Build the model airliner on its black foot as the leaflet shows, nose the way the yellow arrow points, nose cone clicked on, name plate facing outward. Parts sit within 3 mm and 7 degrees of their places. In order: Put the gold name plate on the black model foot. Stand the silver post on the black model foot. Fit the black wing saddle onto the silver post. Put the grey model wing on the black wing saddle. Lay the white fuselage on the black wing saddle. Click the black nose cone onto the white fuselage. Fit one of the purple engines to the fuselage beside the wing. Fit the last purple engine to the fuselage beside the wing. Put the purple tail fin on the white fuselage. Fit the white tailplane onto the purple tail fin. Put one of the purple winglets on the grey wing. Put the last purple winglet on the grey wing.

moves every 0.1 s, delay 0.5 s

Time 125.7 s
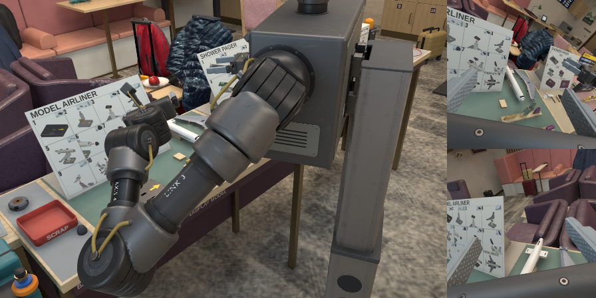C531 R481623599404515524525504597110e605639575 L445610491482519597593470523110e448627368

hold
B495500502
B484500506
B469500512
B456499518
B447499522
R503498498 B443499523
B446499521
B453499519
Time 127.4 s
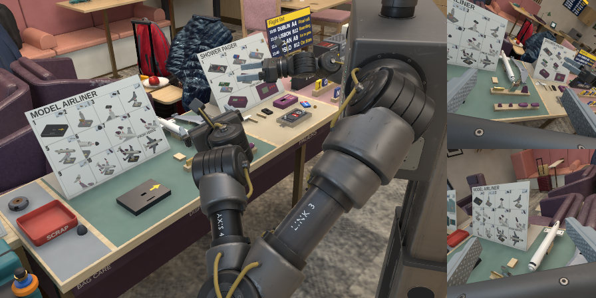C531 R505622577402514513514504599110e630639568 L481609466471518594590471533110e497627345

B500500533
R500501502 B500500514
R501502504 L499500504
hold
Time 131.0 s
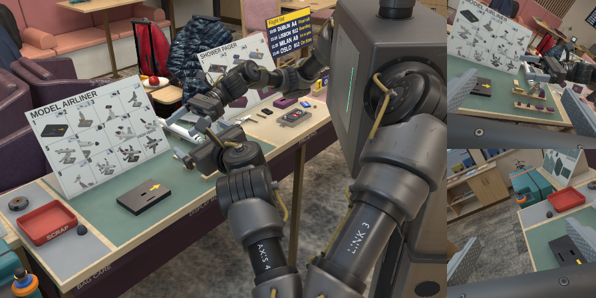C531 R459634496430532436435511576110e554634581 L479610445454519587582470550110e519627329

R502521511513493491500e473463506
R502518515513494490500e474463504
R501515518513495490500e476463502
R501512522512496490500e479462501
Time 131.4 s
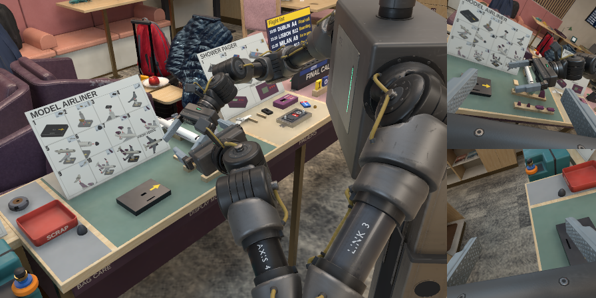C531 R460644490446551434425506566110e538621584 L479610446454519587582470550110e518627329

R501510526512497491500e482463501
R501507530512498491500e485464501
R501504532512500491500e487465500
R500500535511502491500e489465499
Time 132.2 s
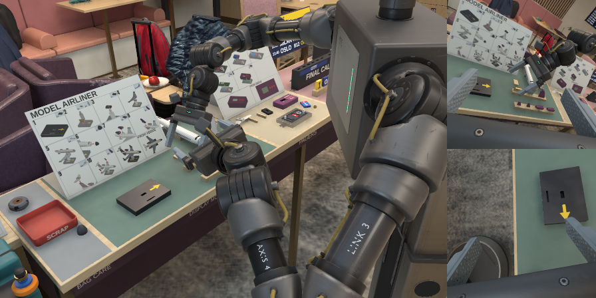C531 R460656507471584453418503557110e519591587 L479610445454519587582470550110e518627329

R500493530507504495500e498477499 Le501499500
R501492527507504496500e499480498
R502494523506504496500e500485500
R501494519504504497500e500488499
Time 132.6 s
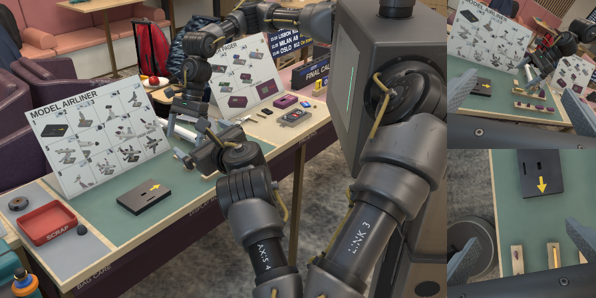C531 R459655522478592468421503561110e516578587 L479610445454519587582470550110e519627329

R501495515503503498500e501489500
R501496510502502499500
hold
R500499501501500500500
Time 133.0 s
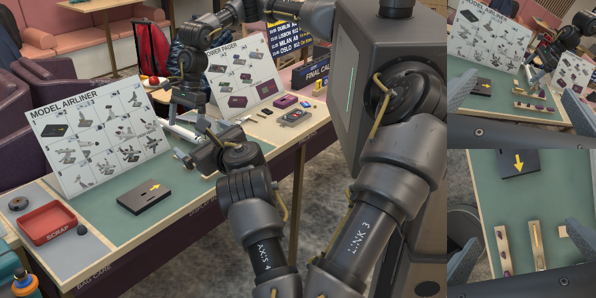C531 R459653534483596479425501566110e515568587 L479610446454519587582470550110e519627329

hold
hold
R500500500
R500505500500500500460
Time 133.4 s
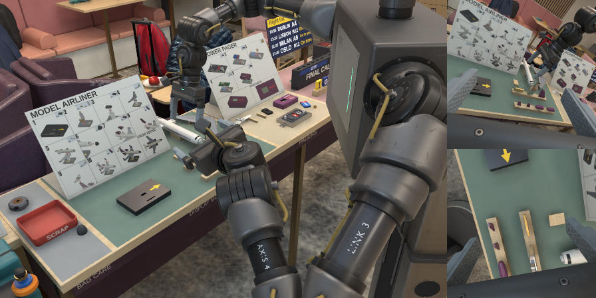C531 R459651540485597483427501569110e516563587 L479610446454519587582470550110e518627329

R500516500500500500460
R500529500500500500460
R500541500500500500460
R500544500500500500460
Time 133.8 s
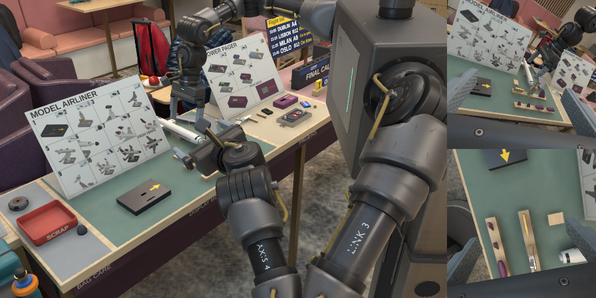C531 R459651540485597484427500569110e516563587 L479610445454519587582470550110e518627329

R501538500500500500460
R501526500
R501513500
hold
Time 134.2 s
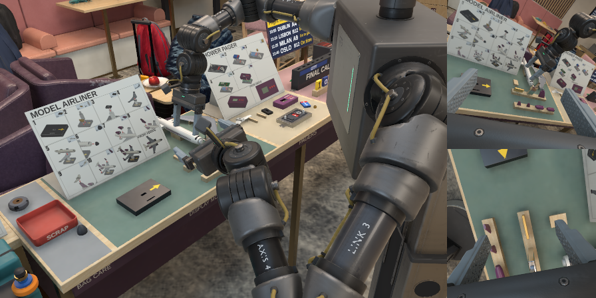C531 R459659540485597484427500569077e515567586 L479610445454519587582470550110e518627329

hold
hold
R501511500
R501523501500501500500
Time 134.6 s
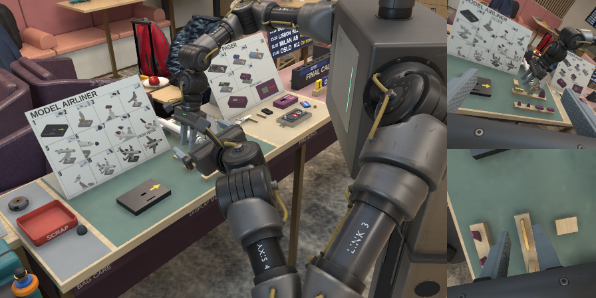C531 R459673540485598484427500569030e513576584 L479610446454519587582470550110e518627329

R502531501
R501531500e495516493
R501525500
R501518500
R501509500
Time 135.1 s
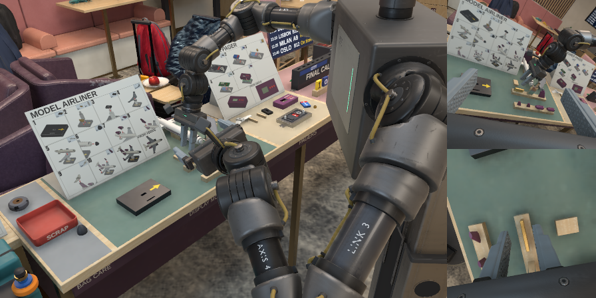C531 R459675540485597484427500569030e513577584 L479610445454519587582470550110e518627329

hold
hold
R500500500500500500470
hold
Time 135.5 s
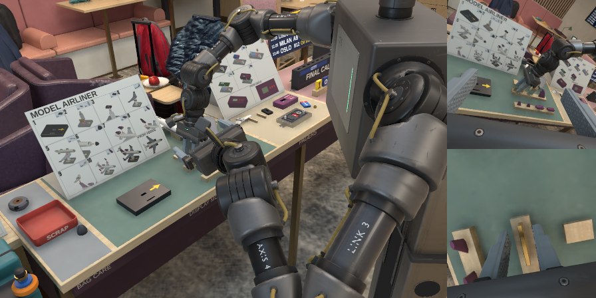C531 R460687540485598484428500569030e511584582 L479610446454519587582470550110e519626329

hold
hold
hold
hold
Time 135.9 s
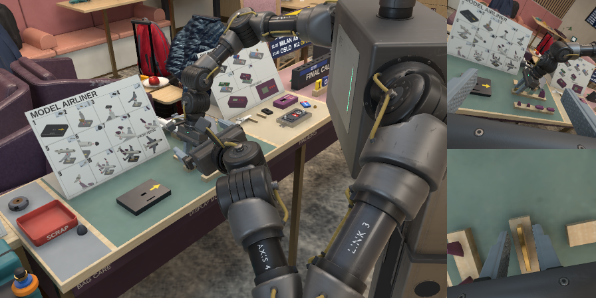C531 R460690540485597484428500569030e511585581 L479610446454519587582470550110e519627329

R500498500
R500492500
R499484499
R498476496
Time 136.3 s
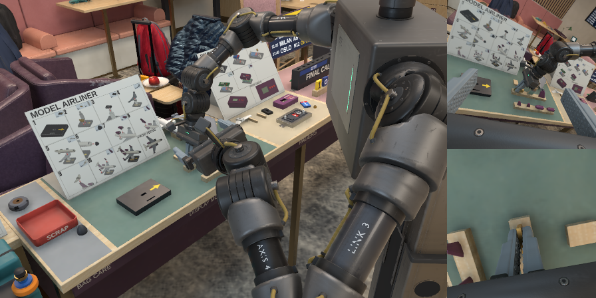C531 R460690540485597484428500569005e511586581 L479610446454519587582470550110e519627329

R495470491
R487470479
R479474467500499500500
R474480459
R473486458500499500500
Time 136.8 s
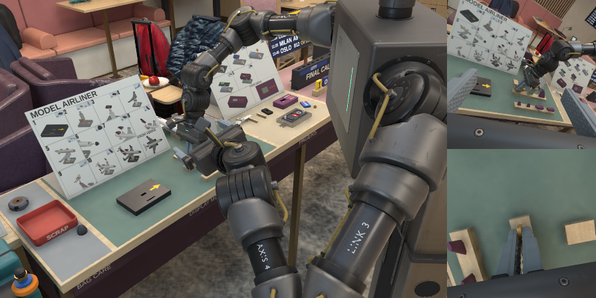C531 R460687540485597484428500569005e511584582 L479610446454519587582470550110e519627329

R472492456500499500500
R473496456500499500500
R473502456500499500500
R473508457500499501500
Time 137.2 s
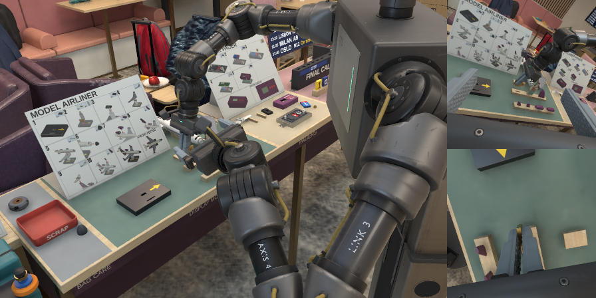C531 R455675532484597484428500569005e507578578 L479610446454519587582470550110e519627329

R475517460500499501500
R478524466
R486528477500499500500
R493525489
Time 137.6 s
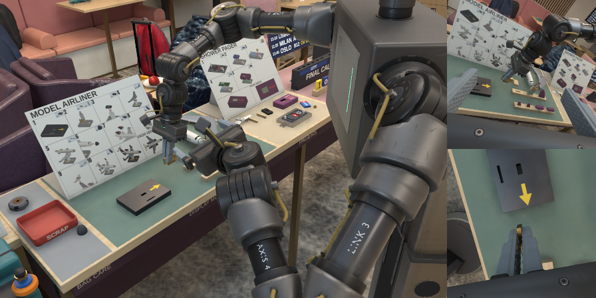C531 R444671513485597483426500568005e496577563 L479610446454519587582470550110e519627329

R498515498
R500505500
hold
hold
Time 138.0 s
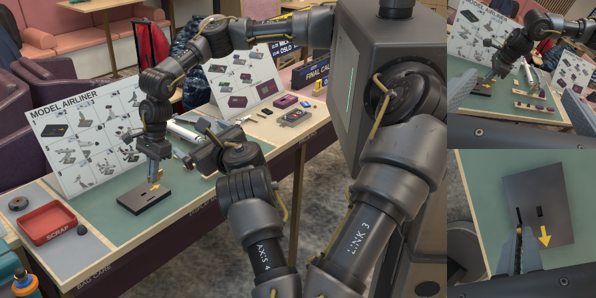C531 R434677496485597483426500567005e488583543 L479610445454519587582470550110e519627329

R496503497
R493506495
R495506495
R498504498
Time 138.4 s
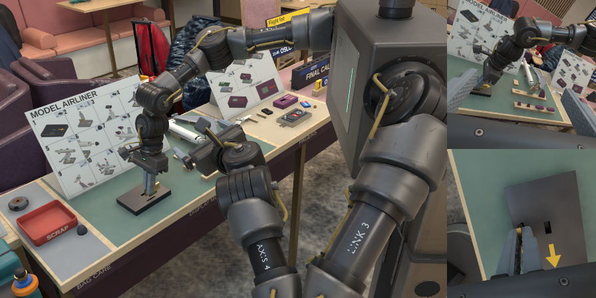C531 R433684493485597483425500566005e487588537 L479610446454519587582470550110e519627329

R500504500
R501504501
R501504501
R500504500
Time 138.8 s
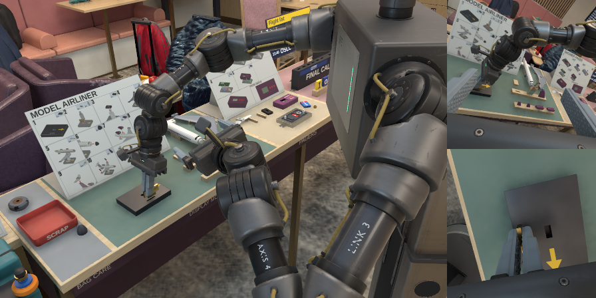C531 R431686492485597483425500566005e487589534 L479610445454519587582470550110e519627329

hold
hold
hold
hold
